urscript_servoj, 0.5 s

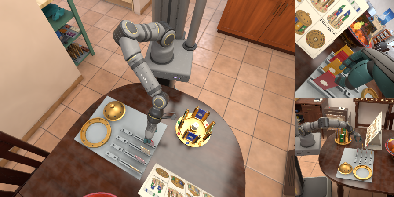R joints 43 58 65 108 -111 52 94, 566 39 146, 6 -2 -100, 96 -27 6, 18, tips 12 24 104, 18 54 106, 3 54 105. Torso joints 581. Base. Camera 776 93 918, -48 -13 -87, -22 97 -2
servoj([0.7520, 1.0114, 1.1370, 1.8812, -1.9436, 0.9144, 1.6449])
rq_move(199)
set_thumb([0.012, 0.024, 0.104])
set_index([0.018, 0.054, 0.106])
set_middle([0.003, 0.054, 0.105])
set_torso([0.581])
set_base([0.000, 0.000, 0.0000])

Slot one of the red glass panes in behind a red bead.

servoj([0.7165, 1.0764, 1.0631, 1.8731, -2.0603, 0.8966, 1.7308])
rq_move(224)
set_thumb([0.013, 0.026, 0.104])
set_index([0.018, 0.052, 0.105])
set_middle([0.003, 0.052, 0.106])
set_base([0.000, 0.000, -0.0001])
